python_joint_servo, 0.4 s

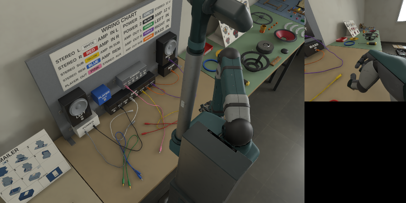R joints -44 69 131 -76 58, 347 331 92, -1 70 -71, 100 3 1, 10, tips 17 29 107, 18 65 108, 6 43 74. Torso joints 803. Base. Camera -557 -165 1326, 44 46 -77, 72 -69 0
arm.servo_j([-0.772, 1.198, 2.287, -1.320, 1.012])
arm.gripper.move(0.010)
arm.move_thumb(0.017, 0.029, 0.107)
arm.move_index(0.018, 0.065, 0.108)
arm.move_middle(0.006, 0.043, 0.074)
torso.move(0.803)
base.move(0.000, 0.000, 0.000)

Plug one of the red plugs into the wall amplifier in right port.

arm.servo_j([-1.040, 1.177, 2.231, -1.241, 1.010])
arm.move_middle(0.006, 0.044, 0.073)
